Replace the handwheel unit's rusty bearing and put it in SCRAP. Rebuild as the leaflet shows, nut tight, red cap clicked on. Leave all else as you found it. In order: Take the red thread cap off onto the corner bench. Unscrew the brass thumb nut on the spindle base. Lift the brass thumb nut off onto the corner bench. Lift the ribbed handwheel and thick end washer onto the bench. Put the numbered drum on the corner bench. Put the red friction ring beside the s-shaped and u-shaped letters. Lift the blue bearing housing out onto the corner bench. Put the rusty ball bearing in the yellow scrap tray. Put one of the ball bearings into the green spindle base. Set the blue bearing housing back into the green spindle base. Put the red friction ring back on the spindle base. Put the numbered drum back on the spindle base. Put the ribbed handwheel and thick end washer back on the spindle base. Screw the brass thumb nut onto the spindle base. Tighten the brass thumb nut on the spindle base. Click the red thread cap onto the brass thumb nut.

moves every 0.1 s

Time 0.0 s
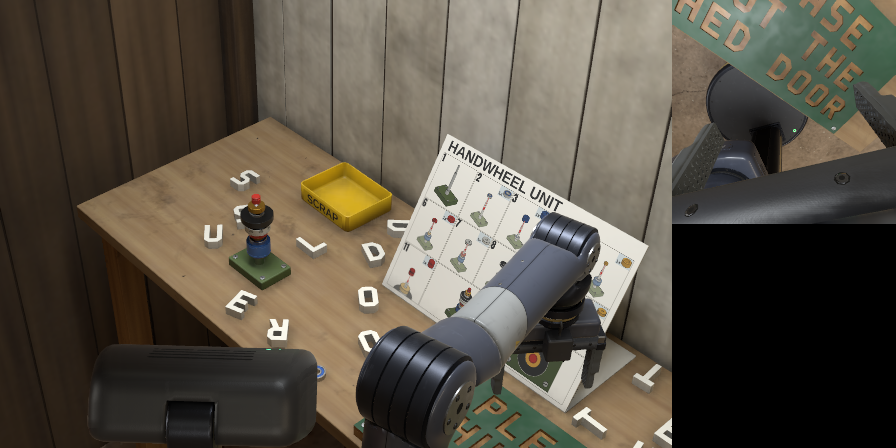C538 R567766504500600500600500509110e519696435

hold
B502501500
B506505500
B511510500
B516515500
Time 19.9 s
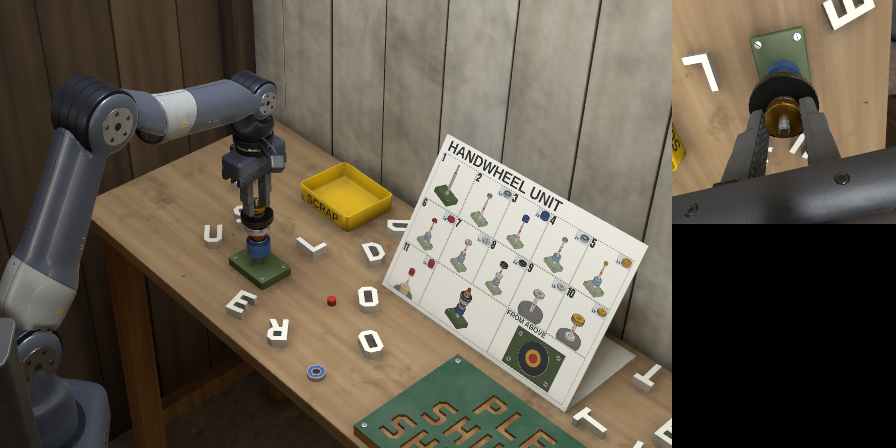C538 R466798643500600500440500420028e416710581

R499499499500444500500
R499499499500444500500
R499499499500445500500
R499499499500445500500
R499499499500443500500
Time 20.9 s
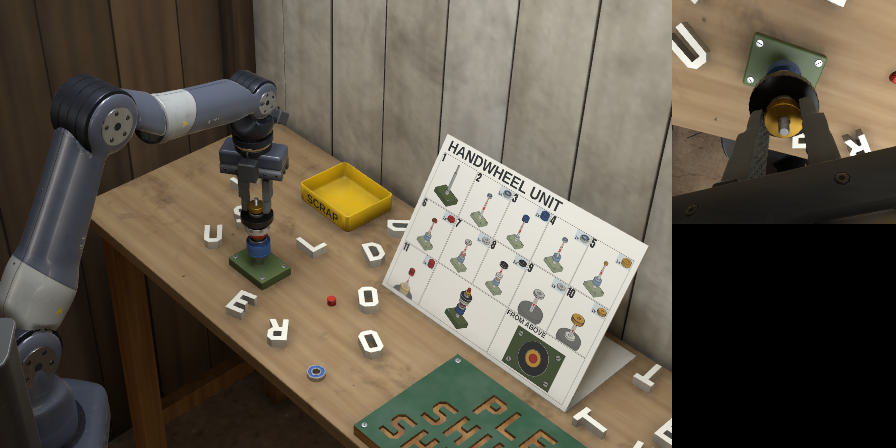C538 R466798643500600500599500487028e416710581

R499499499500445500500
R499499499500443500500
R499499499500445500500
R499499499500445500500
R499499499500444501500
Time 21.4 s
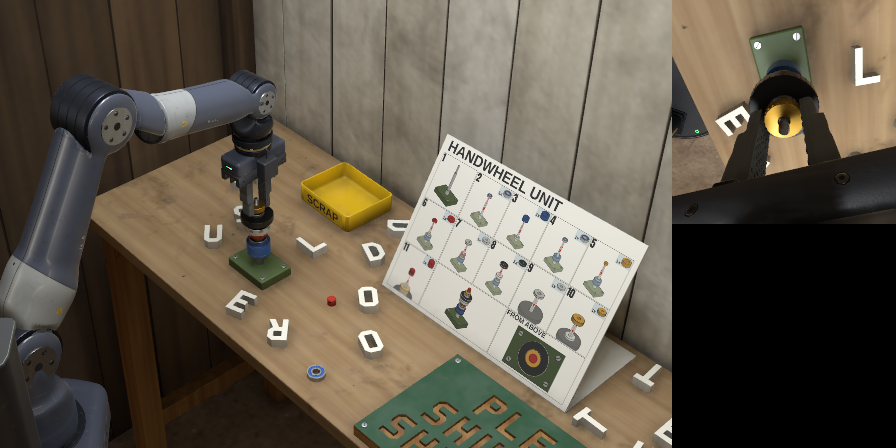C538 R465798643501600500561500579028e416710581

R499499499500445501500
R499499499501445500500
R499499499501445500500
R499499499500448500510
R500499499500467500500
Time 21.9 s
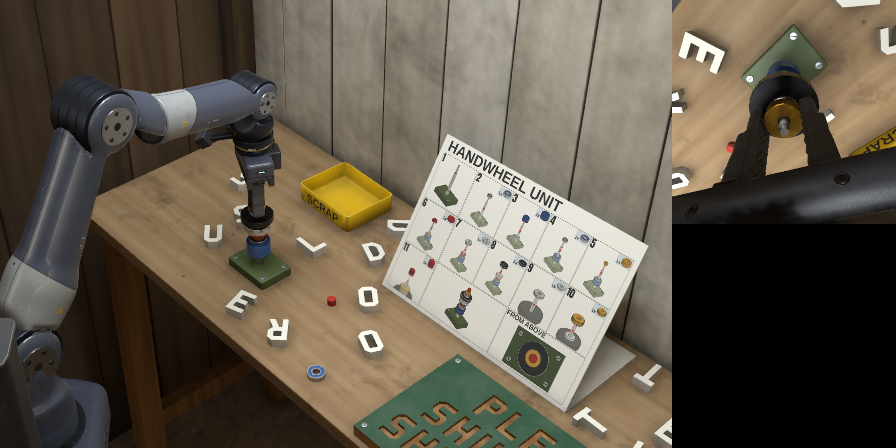C538 R465798643500600500464500593028e416710581

R500499499500489500500
hold
R499499500500504500500
R499499500500523500500
R500500499500544500500
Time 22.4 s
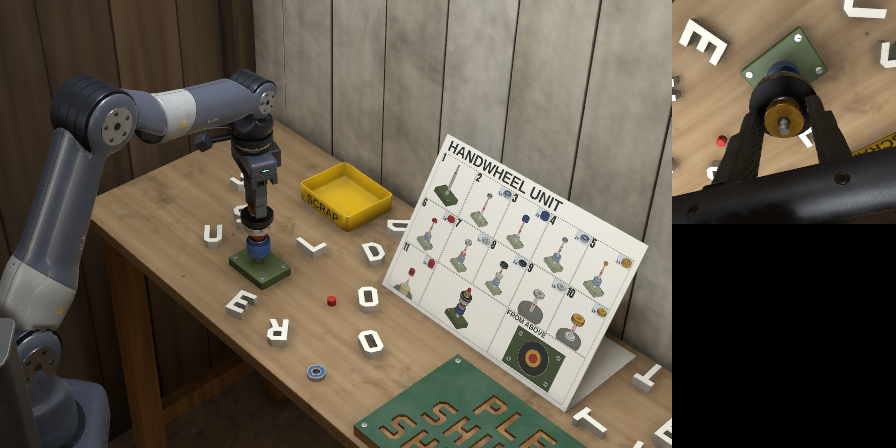C538 R465798643500600500469500595038e416710581

R500500499500554500500
R500499499500556500500
R500499500500556500500
R500499499500556500500
R500500499500556500500
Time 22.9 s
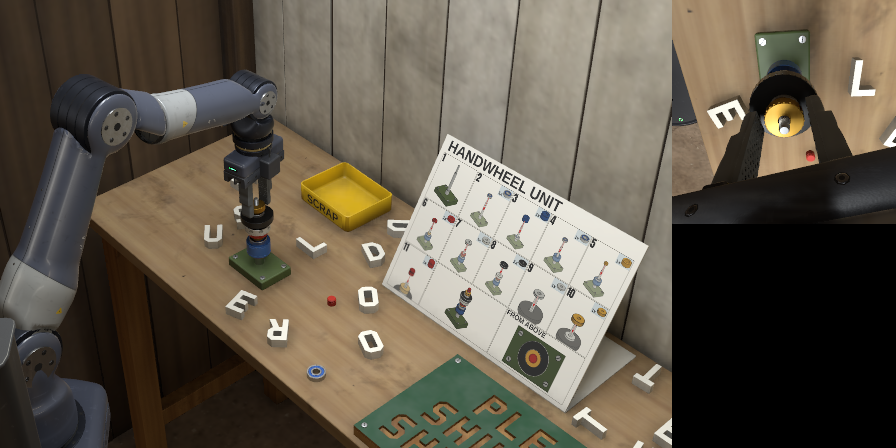C538 R465798643500600500565500576038e416710581

R499500499500556500500
R499500500500555500500
R500499500500555500500
R500499499500556500500
R500499499499556500500
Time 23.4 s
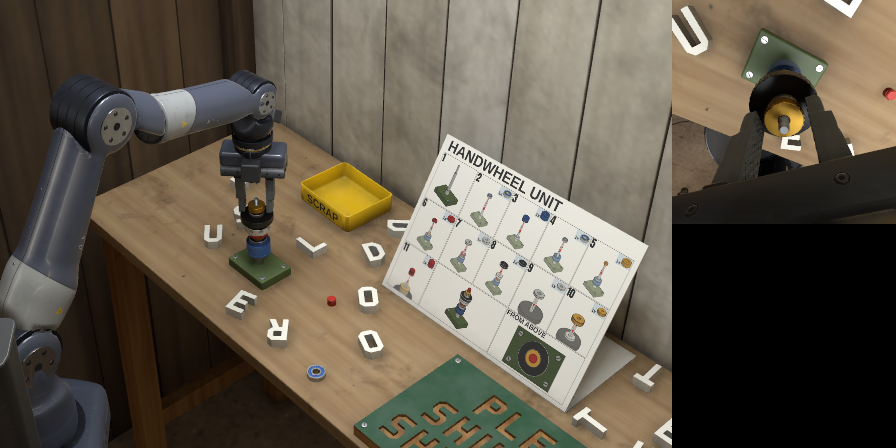C538 R465798643500600500598500482038e416710580

R500499500500556500500
R499500500500556500500
R499500499500555500500
R500499499500555500500
R500499499500555500500
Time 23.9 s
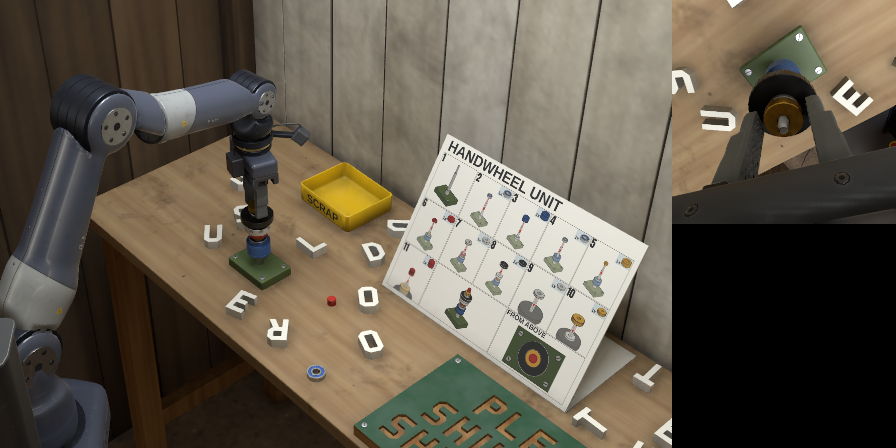C538 R465798643500600500533499406038e416710581

R499499499500555500500
R499500500500555500500
R500500500500556500500
R500499499500556500500
R500499499500555500500
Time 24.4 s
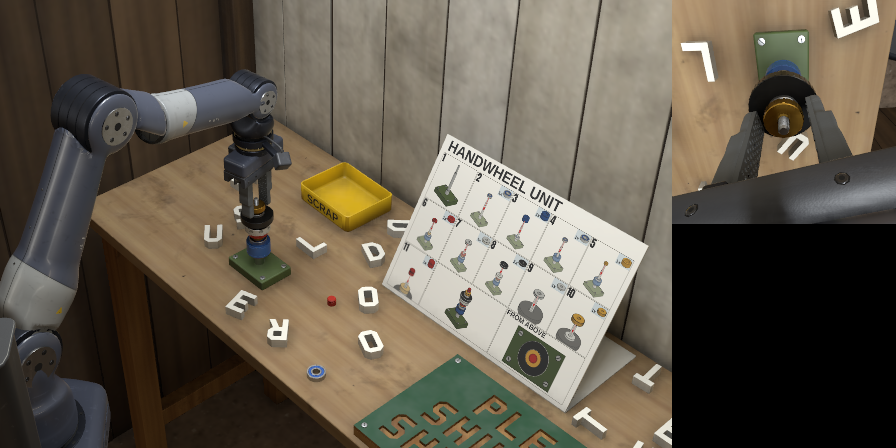C538 R465798643500600499435500424038e416710581

R499499499500555500500
R499500500500555500500
R500500500500556500500
R500500499500552500500
R500499499500533500500
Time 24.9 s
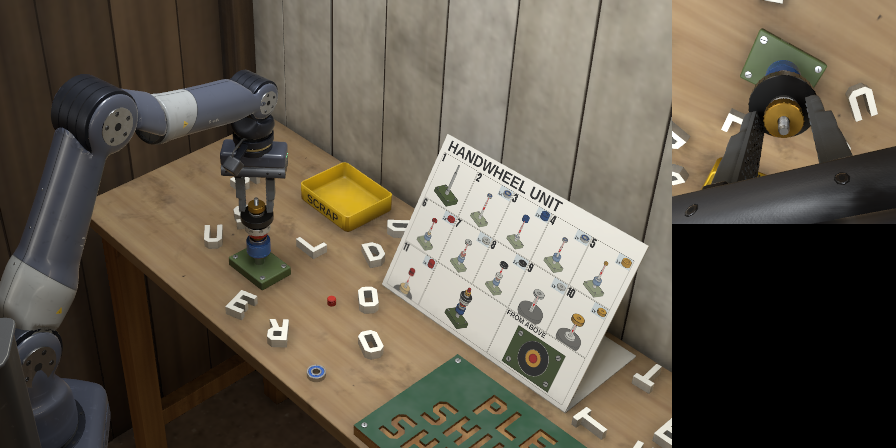C538 R465798643500600500400500506038e416710581

R500499499500512500500
hold
R499499499500500500462
hold
hold
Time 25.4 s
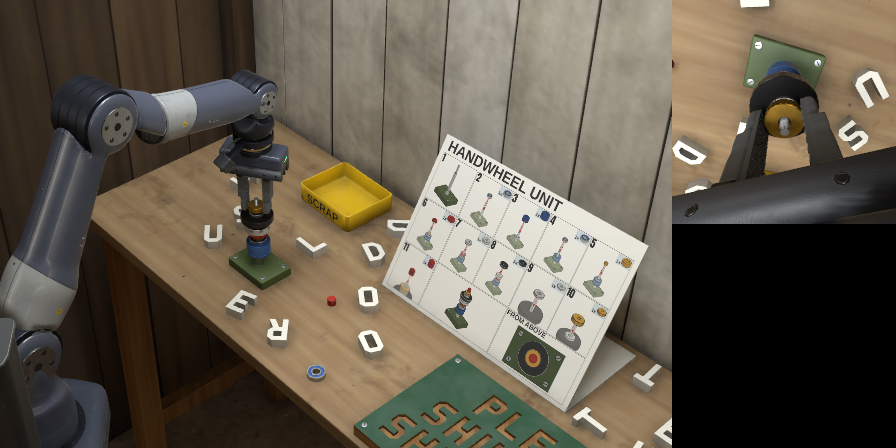C538 R465798643499600500403500526029e416710581

hold
hold
hold
R500500500500476500500
R500500500500453500500
R499500500501445500500
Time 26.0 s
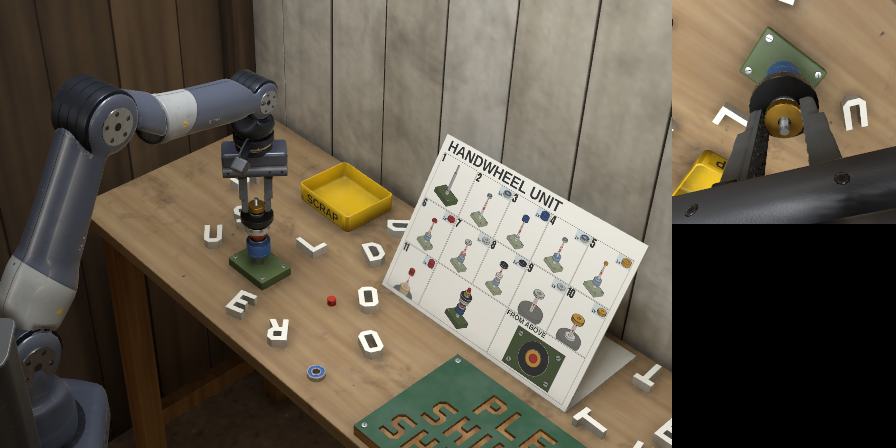C538 R466798642500600500400499492029e416711581

R499500500501445500500
R499500500501445500500
R499500500501444500500
R499500500501443500500
R498500499500444500500
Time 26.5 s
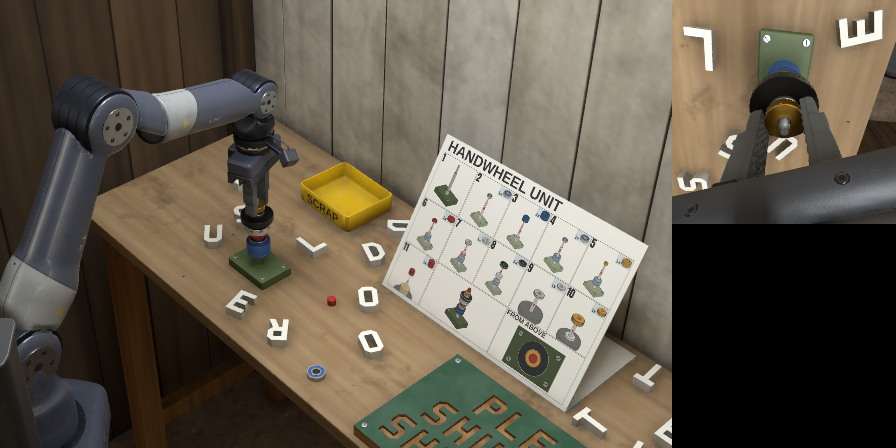C538 R466798643500600499467499406029e416711581

R498500499501445500500
R498500499501445500500
R498500499500443500500
R498499499500443500500
R498499498500444501500
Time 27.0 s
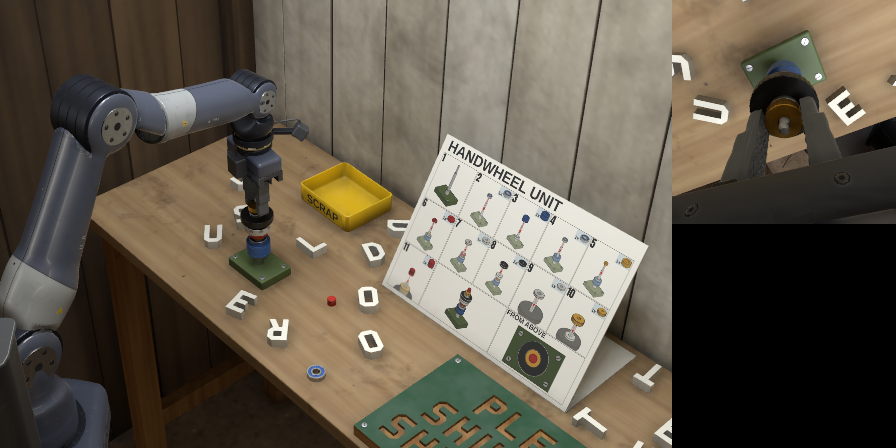C538 R466798643501600500565500424029e416710581

R498499498500444500500
R499499498500444500500
R499499498500443500500
R499499498500444500500
R499500498500444500500
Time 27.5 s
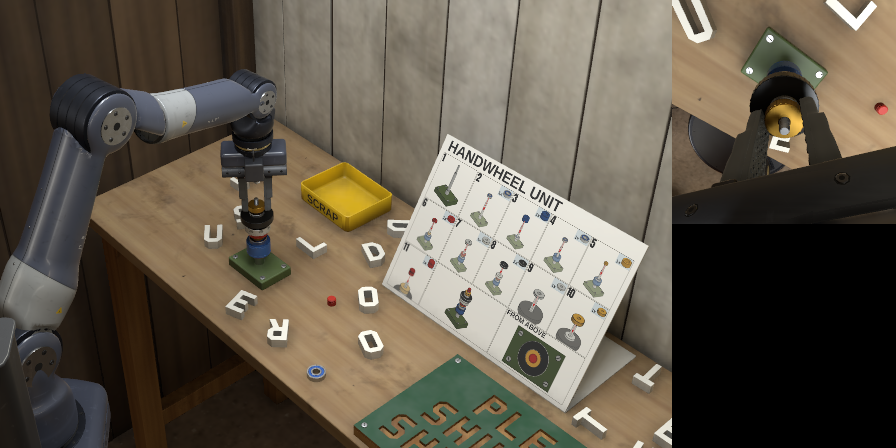C538 R465798643500600501600500507029e416710581

R499500498500444500500
R499500498500444500500
R500500498500444500500
R500499498500444500500
R500499498500444499500
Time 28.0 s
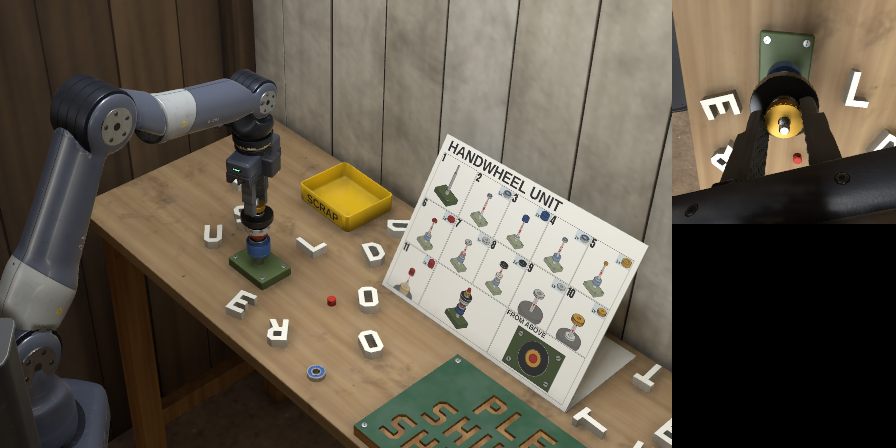C538 R465798643500600500544500590029e416710581

R500499498500444499500
R500499499500444500500
R500499499500448500510
R500499499501468500500
R500500499501488500500
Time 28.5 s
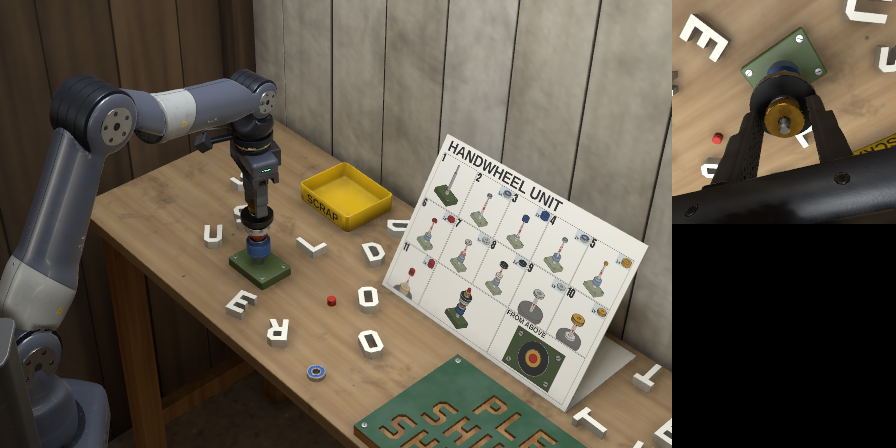C538 R465797643500600500456499590039e416710580

R500500499500498500500
R500500500500504500500
R500499500500523500500
R500499499500544500500
R500499499500554500500
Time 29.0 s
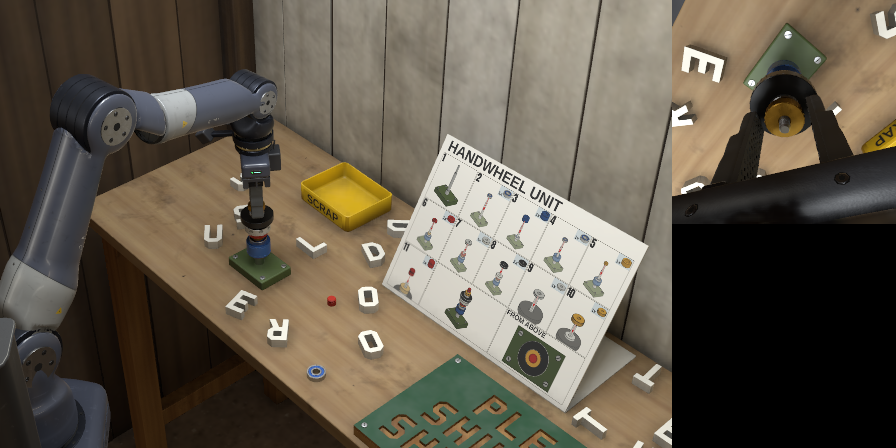C538 R465798643500600501497499600039e416710580

R499500499500556500500
R499500500499556500500
R500499500499555500500
R500499499500555500500
R500499499500557500500
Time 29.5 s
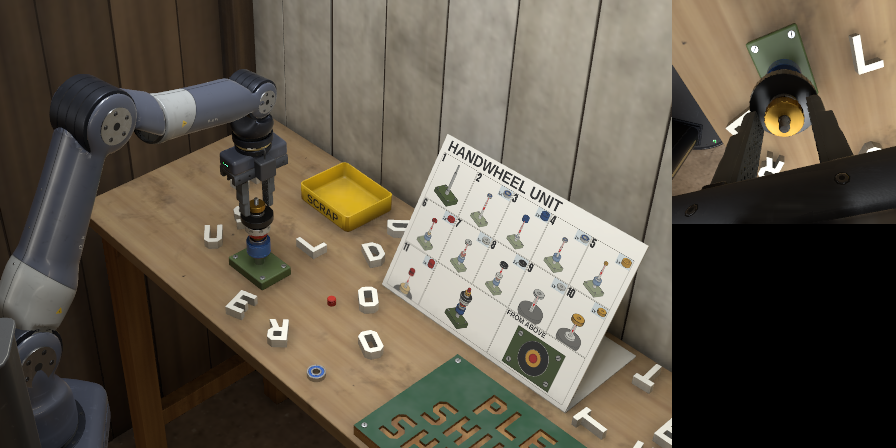C538 R465798643500600500579500561039e416710581

R499500499500557500500
R499500500500555500500
R500499500500555500500
R500499499500556500500
R500500499500557500500
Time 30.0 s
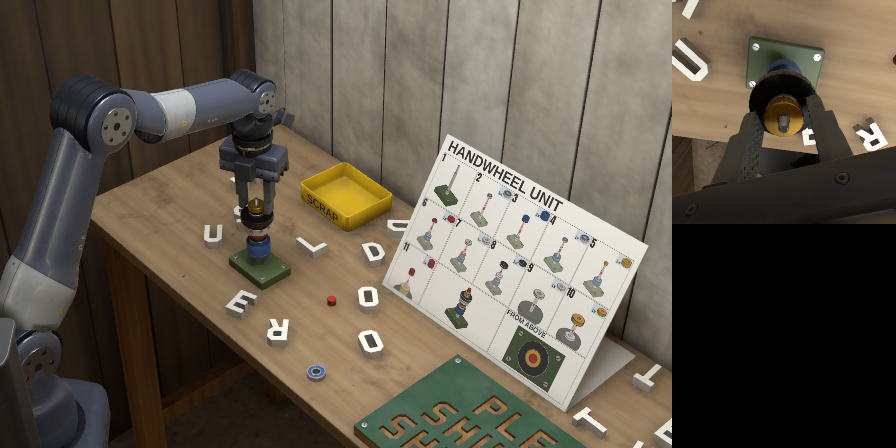C538 R465798643500600500588499453039e416710581

R499499499500557500500
R499499500500556500500
R500499500500556500500
R500500499500556500500
R500500499500556500500
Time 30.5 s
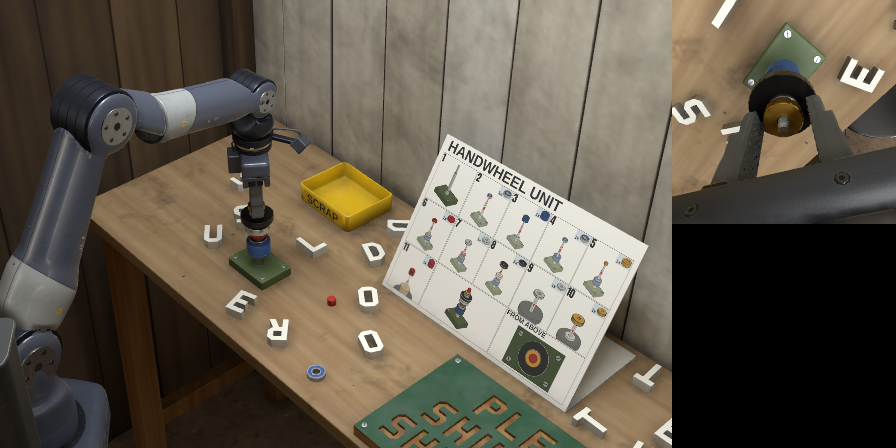C538 R465798643500600499503499400039e416710581

R499499499500555500500
R499499499500557500500
R500500499500555500500
R500500500500556500500
R500499500500555500500
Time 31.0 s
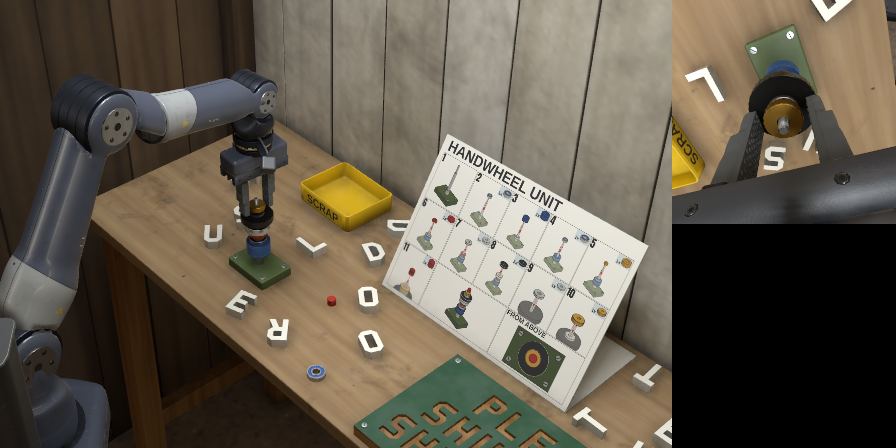C538 R465798643500600500415500448039e416710581

R499499500500555500500
R499500499500555500500
R500500499500552500500
R500499499500533500500
hold
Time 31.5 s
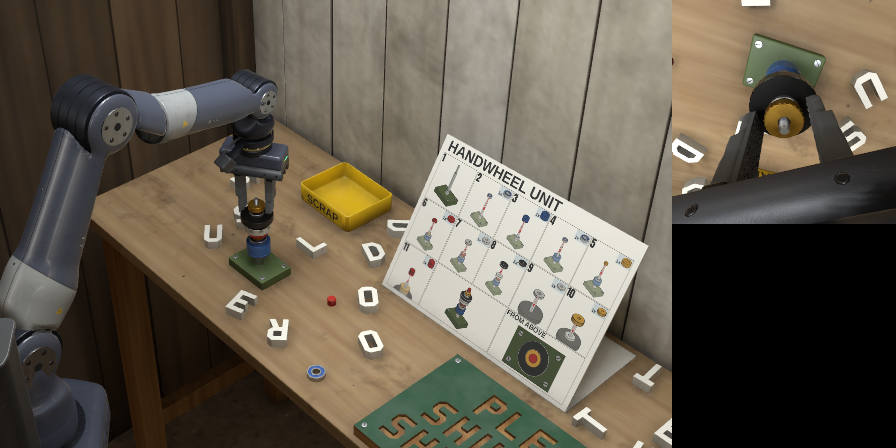C538 R465798643499600500403499526039e416710581

hold
R500500500500500500461
hold
hold
R499499499
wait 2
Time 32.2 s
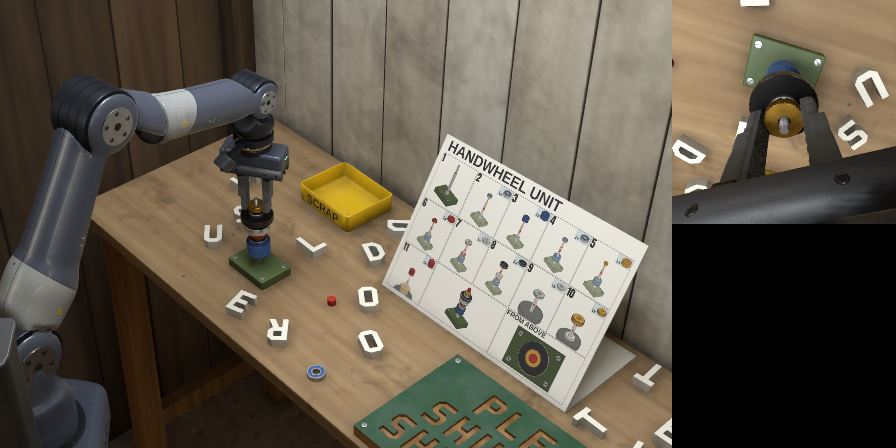C538 R465798643500600500403500526029e416710581

R499499499500477500500
R499499499500453500500
R499499499500444500500
R499499499501445500500
R499499499501444500500
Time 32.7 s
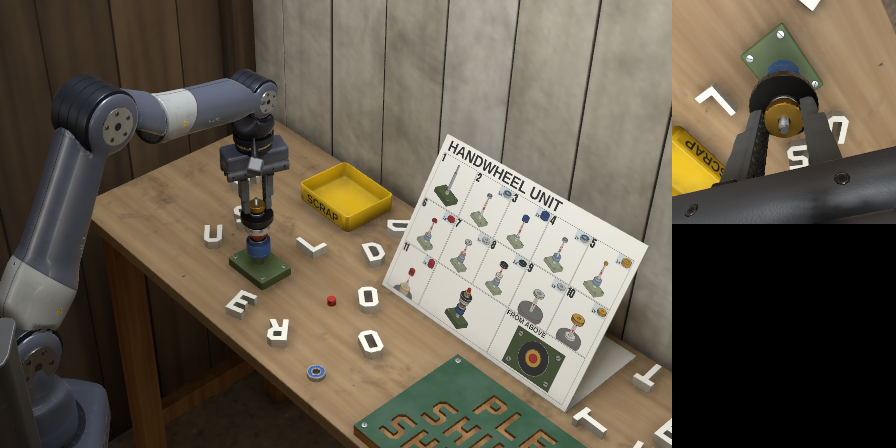C538 R466798643500600500408500462029e416710581

R499499499500444500500
R499499499500444500500
R499499499501444500500
R499499499501445500500
R499499499501445500500
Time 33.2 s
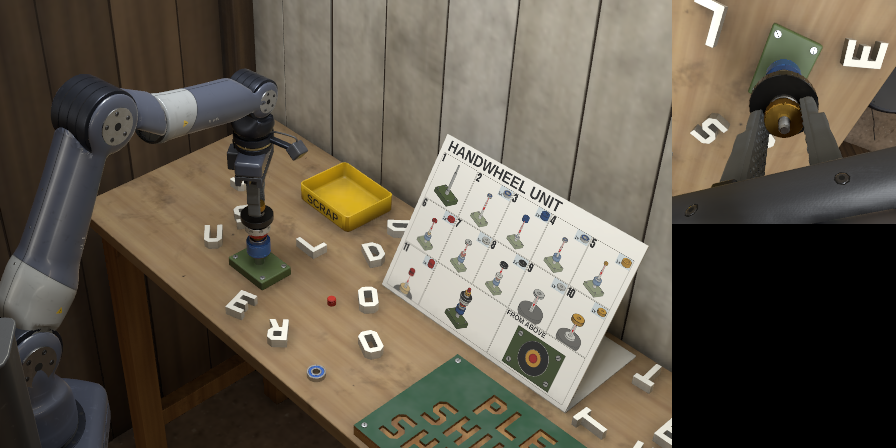C538 R466798643500600500486500401029e416710581

R499499499500444500500
R499499499501443500500
R499499499501445500500
R499499499500445500500
R499499499500444500500
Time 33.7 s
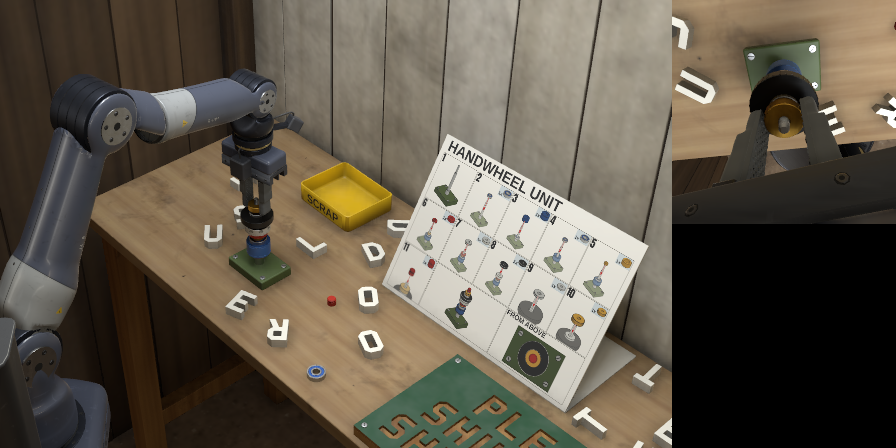C538 R466797643500600500585499447029e416710581

R499499499500444500500
R499499499500444500500
R499499499500444500500
R499499499500444500500
R499499499500444500500
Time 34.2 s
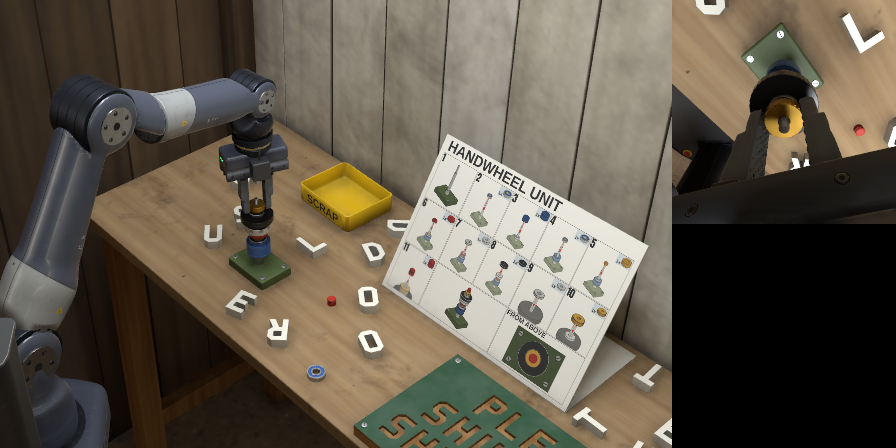C538 R465797643501600500589499546029e415710581

R499499499500444500500
R499499499500444500500
R499499499500444500500
R500499499500444501500
R500499499500445501500
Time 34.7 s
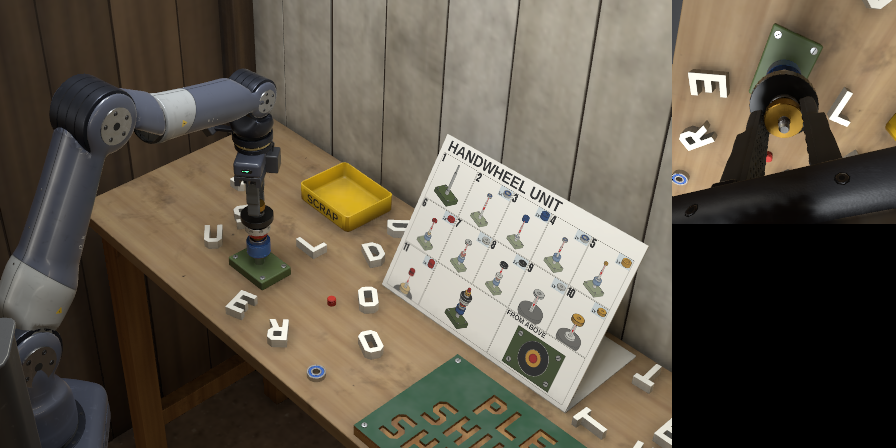C538 R465797643500600500504500600029e416710581

R500499499501448500510
R500499499501468500509
R499499499500488500500
hold
R500500499500504500500
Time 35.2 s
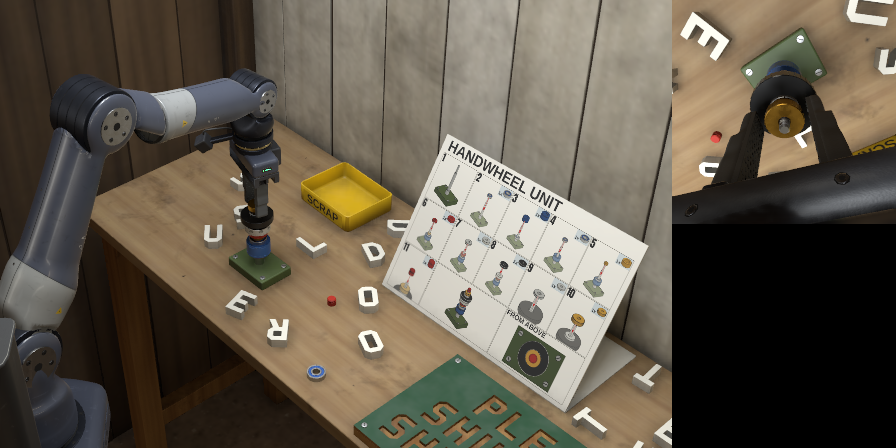C538 R465797643500600500455500589038e416710580

R500500499500523500500
R500499500500544500500
R500499500500554500500
R500499499500555500500
R499500499500556500500
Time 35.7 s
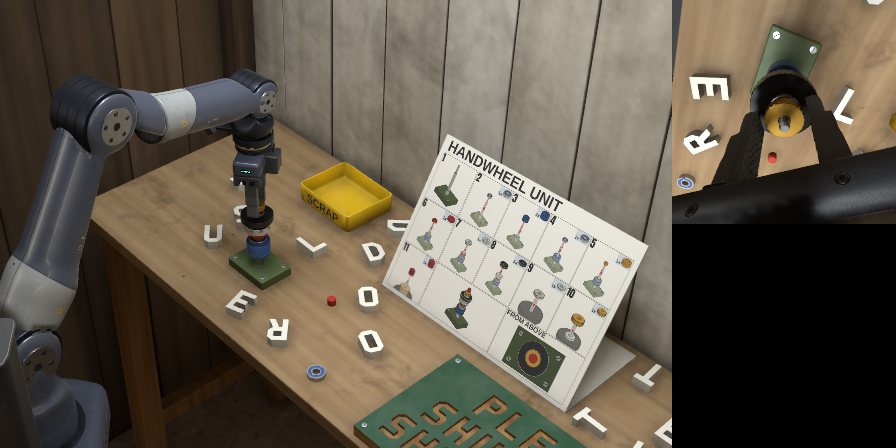C538 R465797643500600500518500598038e416710580

R499500500500556500500
R500499500499556500500
R500499499499556500500
R500500499500557500500
R499500499500556500500
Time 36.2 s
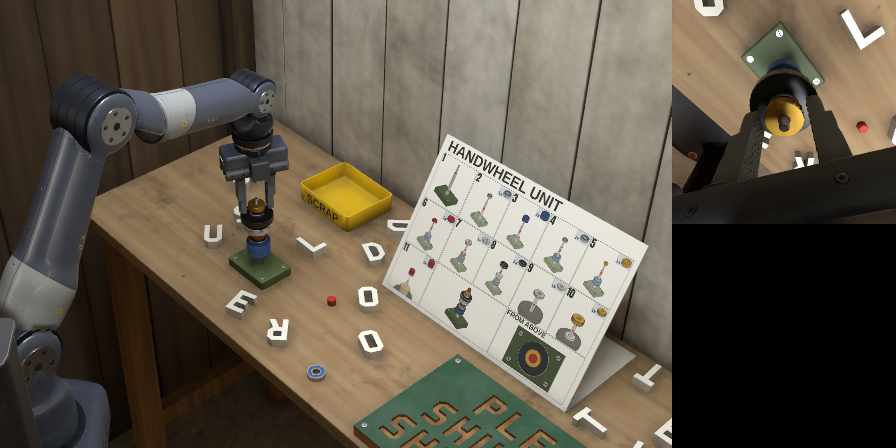C538 R465797643500600500597500523038e416710581

R499499499500556500500
R500499500500556500500
R500499500500556500500
R500500499500556500500
R499500499500556500500
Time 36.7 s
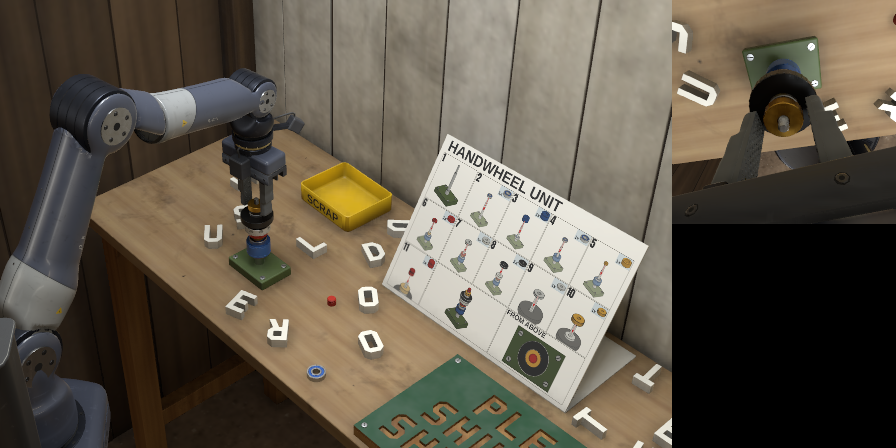C538 R465797643500600500576500435038e416710581

R499499499500555500500
R500499500500556500500
R500499500500555500500
R500500499500555500500
R499500499500556500500
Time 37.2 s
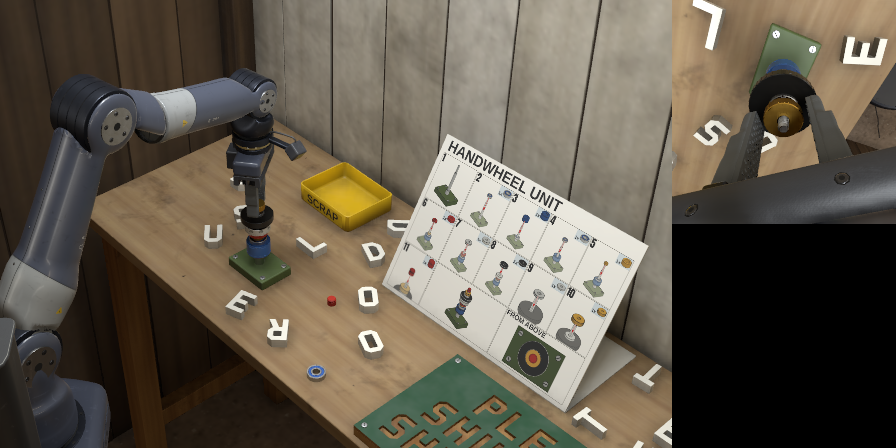C538 R465797643500600500473500404038e416710581

R499499499500557500500
R500499500500556500500
R500499500500556500500
R500500499500555500500
R499500499500555500500
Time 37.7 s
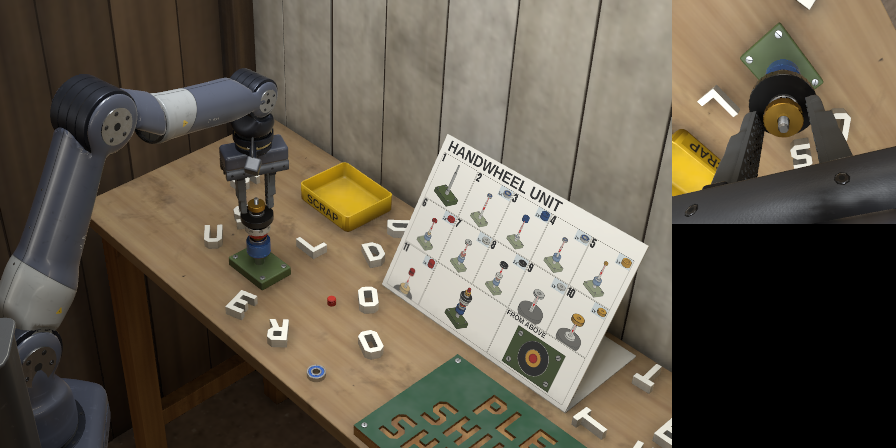C538 R465797643500600500406500466038e416710581

R499499499500552500500
R500499500500532500500
R500499500500513500500
hold
R500500499500500500462
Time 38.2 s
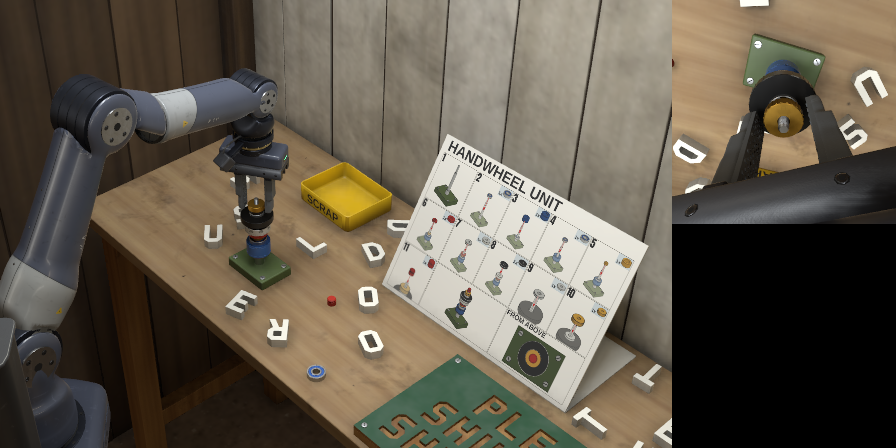C538 R465797643500600500403500526038e416710581

hold
hold
hold
hold
hold
R499499499500476500500
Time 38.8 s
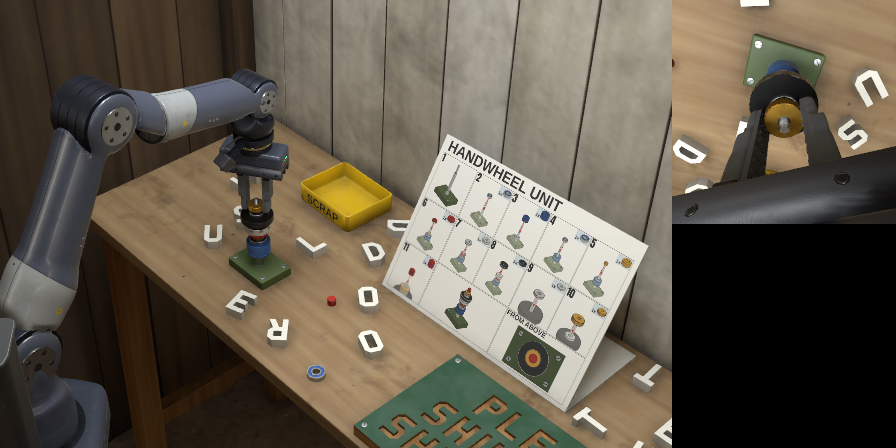C538 R465797643500600500403500526029e416710581

R499499499500453500500
R499499499500446500500
R499499499501445500500
R499499499501444500500
R499499499500445500500
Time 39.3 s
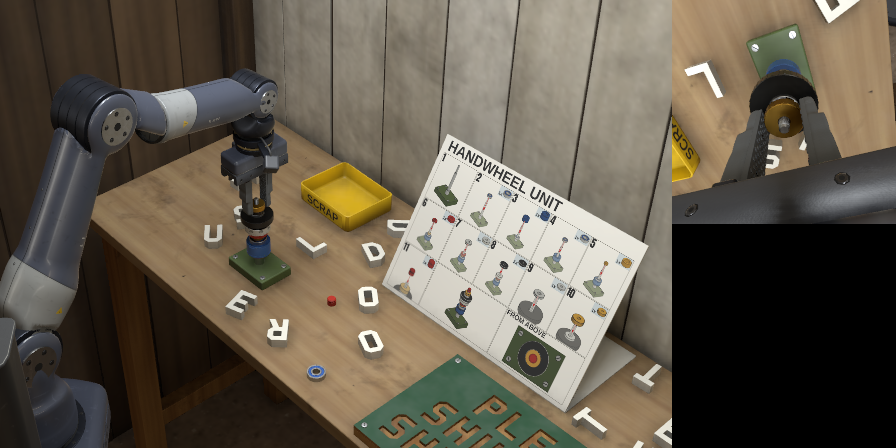C538 R466797643500600500431500428029e416710581

R499499499500444500500
R499499499500444500500
R499499499500444500500
R499499499500444500500
R499499499501444500500
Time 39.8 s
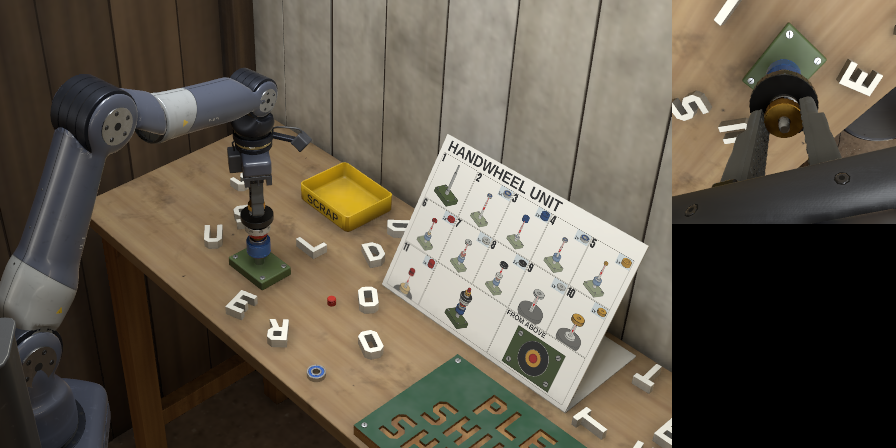C538 R466797643500600499517499401028e416710581

R499499499501444500500
R499499499500444500500
R499499499500444500500
R499499499500443500500
R499499499500444500500
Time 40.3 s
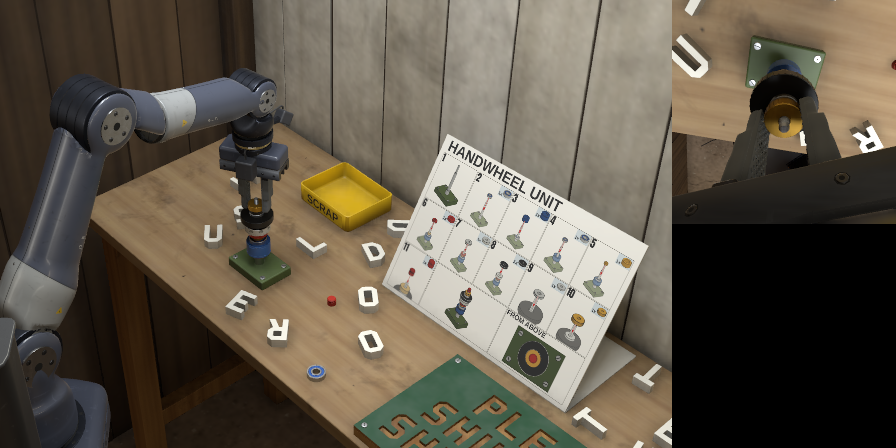C538 R466797643500600500597500476028e416710581

R499499499500445500500
R499499499500444500500
R499499499500444500500
R499499499500443500500
R499499499500444500500
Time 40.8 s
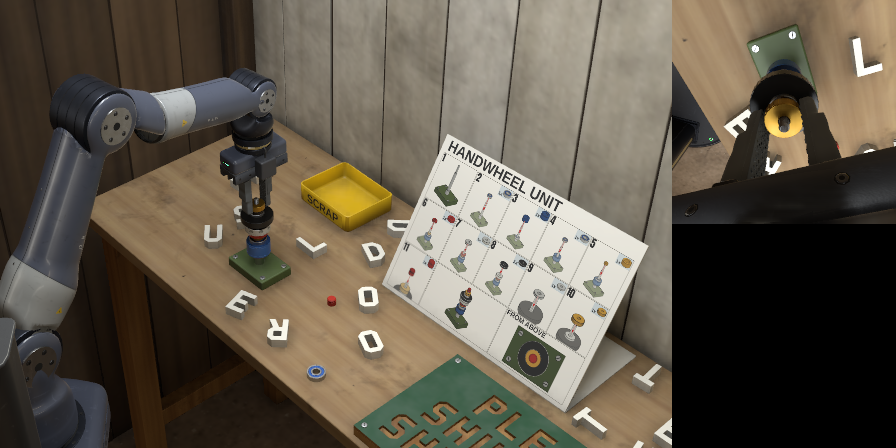C538 R465797643500600500577500564028e415710581

R499499499500444500500
R499499499501445500500
R500499499501444500500
R500499499500443500500
R500499499500448500510
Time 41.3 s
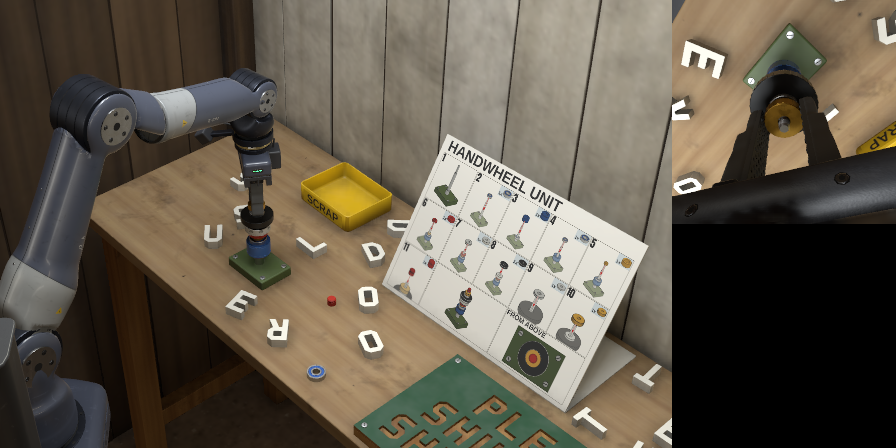C538 R465797643500600500482500598028e416710580

R500499499500469500500
R500499499500488500500
hold
R499500499500504500500
R499500499500524500500
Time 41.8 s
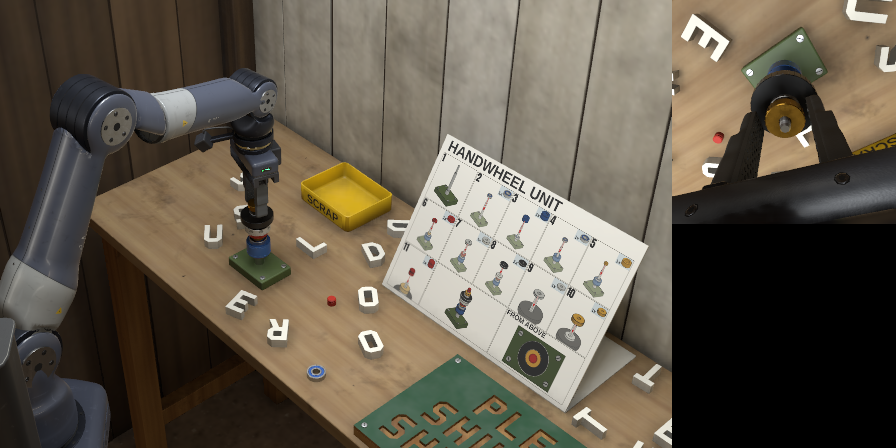C538 R465797643500600500461500592038e416710580

R500499500500544500500
R500499500500554500500
R500500499500556500500
R499500499500557500500
R500499499500556500500
